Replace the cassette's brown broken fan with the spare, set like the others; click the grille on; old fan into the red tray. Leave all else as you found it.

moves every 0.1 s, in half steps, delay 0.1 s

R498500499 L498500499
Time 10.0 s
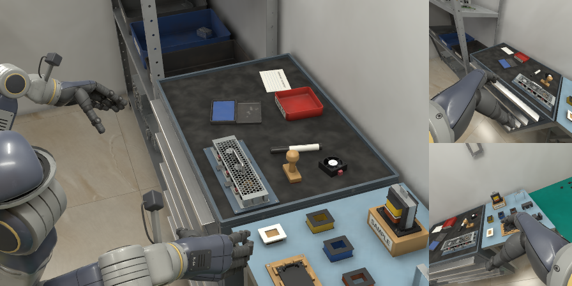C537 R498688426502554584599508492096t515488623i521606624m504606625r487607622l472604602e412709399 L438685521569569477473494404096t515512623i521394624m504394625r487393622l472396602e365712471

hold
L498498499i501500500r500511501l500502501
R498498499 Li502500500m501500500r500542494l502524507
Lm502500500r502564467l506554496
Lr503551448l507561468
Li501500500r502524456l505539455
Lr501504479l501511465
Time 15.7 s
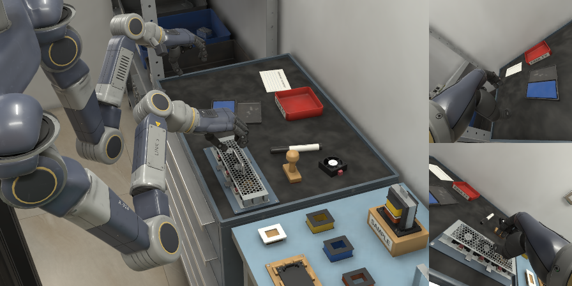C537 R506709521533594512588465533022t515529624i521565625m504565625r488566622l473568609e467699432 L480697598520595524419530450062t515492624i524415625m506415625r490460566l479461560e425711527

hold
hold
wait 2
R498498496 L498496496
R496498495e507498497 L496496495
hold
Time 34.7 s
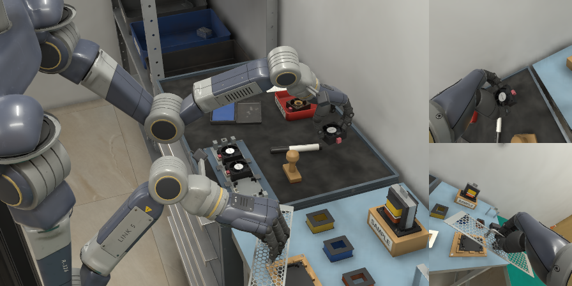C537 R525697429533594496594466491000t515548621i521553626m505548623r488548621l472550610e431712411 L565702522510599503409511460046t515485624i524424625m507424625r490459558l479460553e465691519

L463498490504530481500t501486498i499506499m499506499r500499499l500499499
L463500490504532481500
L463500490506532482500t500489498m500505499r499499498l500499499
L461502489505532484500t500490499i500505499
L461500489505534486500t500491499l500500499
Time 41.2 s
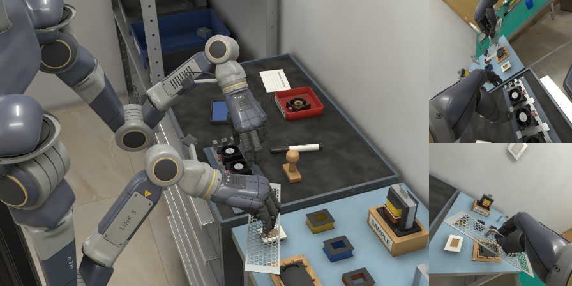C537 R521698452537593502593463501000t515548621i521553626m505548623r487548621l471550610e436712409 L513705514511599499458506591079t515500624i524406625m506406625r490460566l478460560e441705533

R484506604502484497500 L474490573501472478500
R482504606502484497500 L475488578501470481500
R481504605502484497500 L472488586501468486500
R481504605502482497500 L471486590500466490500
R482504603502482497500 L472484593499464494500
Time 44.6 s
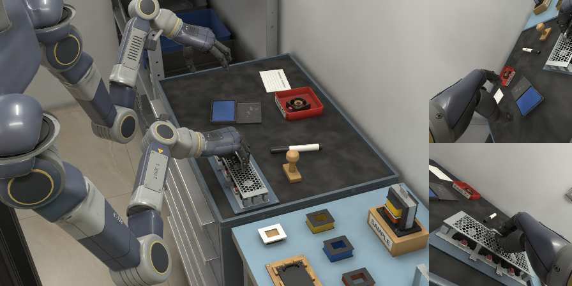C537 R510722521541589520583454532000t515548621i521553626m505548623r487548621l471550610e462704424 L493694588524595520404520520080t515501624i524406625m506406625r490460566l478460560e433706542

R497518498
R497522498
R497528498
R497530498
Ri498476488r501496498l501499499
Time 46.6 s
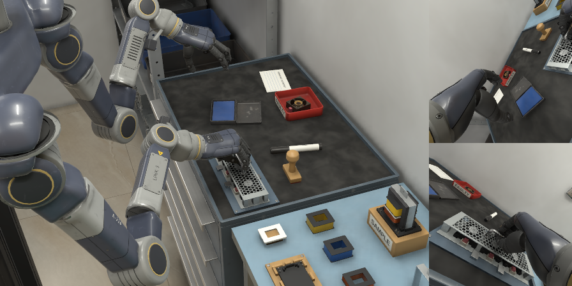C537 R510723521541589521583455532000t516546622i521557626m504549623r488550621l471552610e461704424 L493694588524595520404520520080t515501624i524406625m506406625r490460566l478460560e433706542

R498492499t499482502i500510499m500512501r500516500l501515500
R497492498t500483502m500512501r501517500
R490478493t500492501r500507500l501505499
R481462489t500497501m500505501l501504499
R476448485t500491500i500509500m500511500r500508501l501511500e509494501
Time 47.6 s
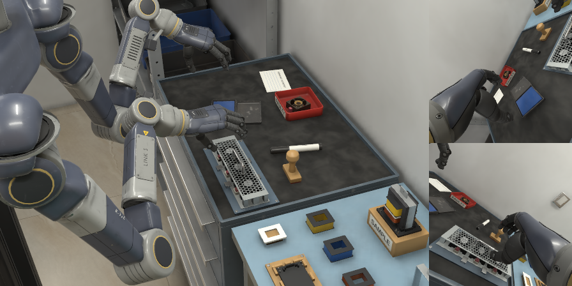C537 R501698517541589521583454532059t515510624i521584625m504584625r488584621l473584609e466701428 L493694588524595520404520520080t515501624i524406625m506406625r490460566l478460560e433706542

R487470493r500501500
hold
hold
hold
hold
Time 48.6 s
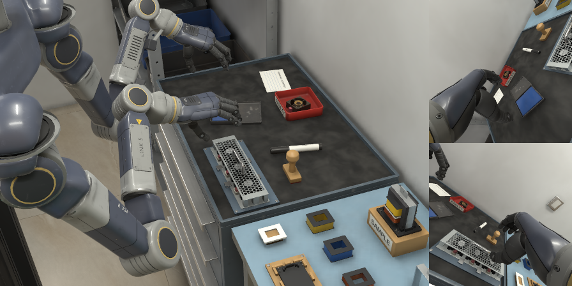C537 R500693516541589520583454532060t515509624i521584625m504584625r488585621l472587609e467700430 L493694588524595520404520520080t515501624i524406625m506406625r490460566l478460560e433706542

done
